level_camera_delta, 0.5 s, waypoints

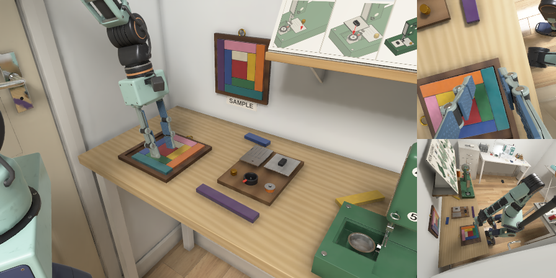R -133 397 654, 18 98 -13, -62 1 -79, 42. Base. Camera 1248, -2 51 86, 100 3 0

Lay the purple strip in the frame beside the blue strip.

R647520385515506519500 B500500500
